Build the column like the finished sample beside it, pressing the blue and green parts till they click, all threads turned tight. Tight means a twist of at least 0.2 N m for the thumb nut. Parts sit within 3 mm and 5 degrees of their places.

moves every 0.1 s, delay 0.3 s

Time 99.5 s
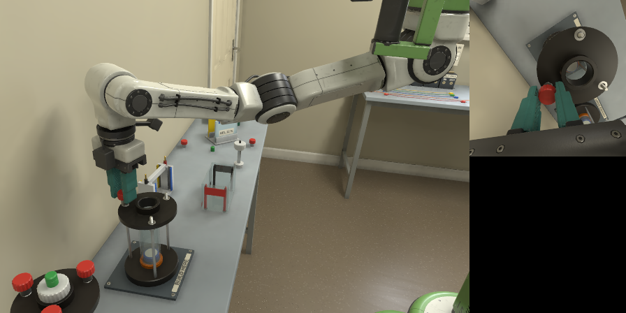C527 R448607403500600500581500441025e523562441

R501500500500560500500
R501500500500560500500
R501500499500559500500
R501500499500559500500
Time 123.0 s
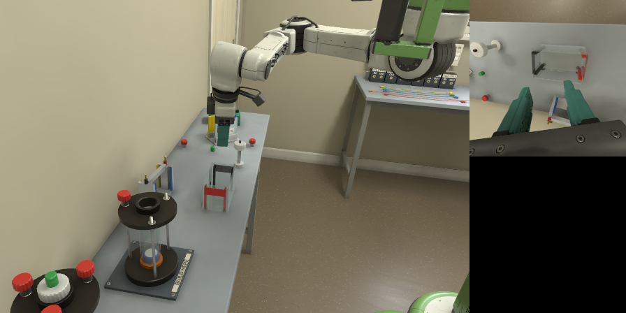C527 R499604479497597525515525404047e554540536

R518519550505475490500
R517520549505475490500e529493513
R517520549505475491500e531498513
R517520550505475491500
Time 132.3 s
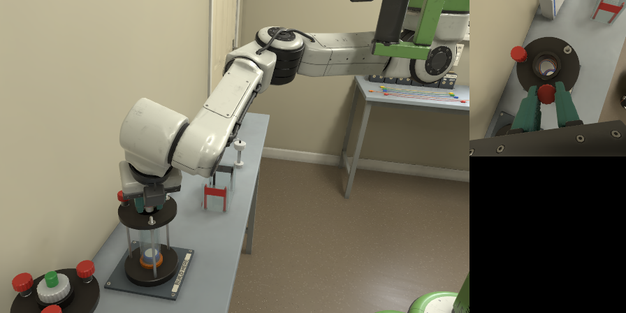C527 R464602390482587547593500536024e522537433

R500500500
R500503501
R500505501
R500506501
R500505500
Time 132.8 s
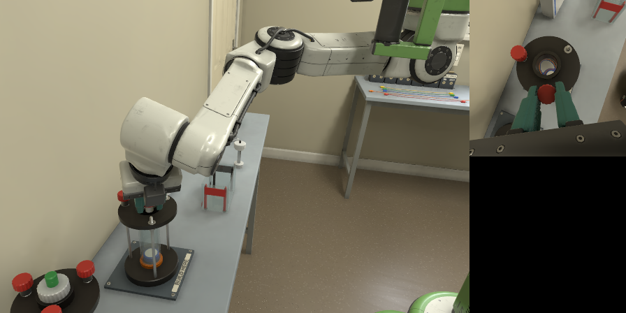C527 R463602390482587546593500536024e522537433

R501505500
R501505501
R500505501
R500505500
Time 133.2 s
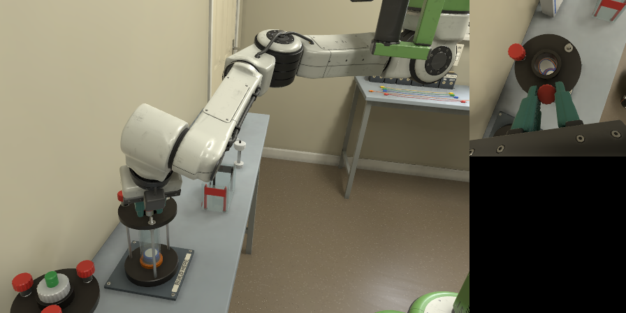C527 R463604390482587546593500536024e522538433

R500504500
R500506500
R500500500
R499500500500500500500
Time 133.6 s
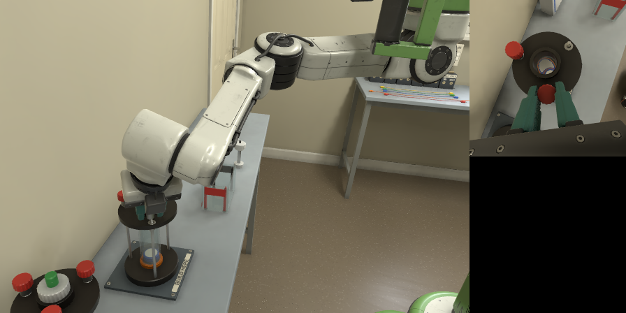C527 R464606390482587546593500536024e522540433

R499497501
hold
hold
hold
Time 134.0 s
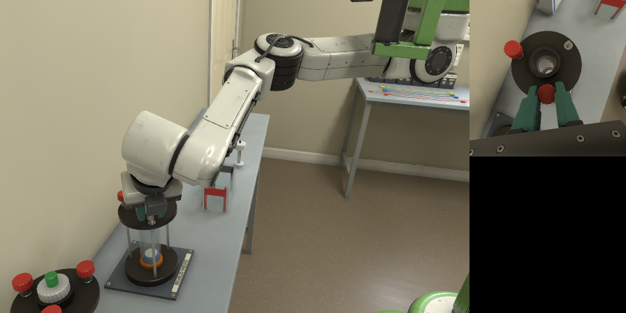C527 R464606390483587547593499536024e522540433

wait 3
R499500500500500501500
R499501500
R499503500
R499504500
R499504500500500501500
R498504500
R498503500
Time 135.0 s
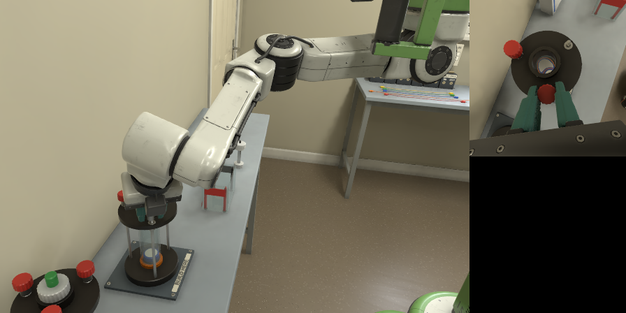C527 R464607390482587547593500536024e522541433

R500500500500500500500
R499500500
hold
hold
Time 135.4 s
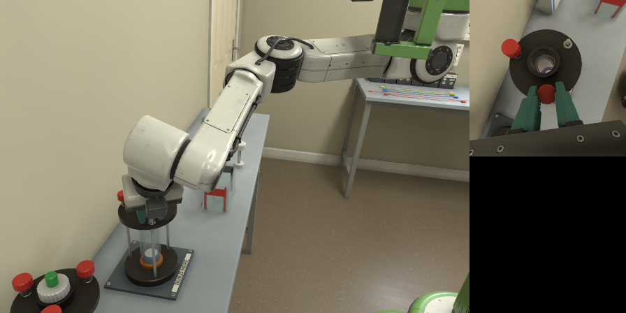C527 R464608390482587547594500535024e522541433

hold
hold
R500500500
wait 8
R500500500500500500510
R499500500500500500509
R498500500
R498500500500500501500
hold
hold
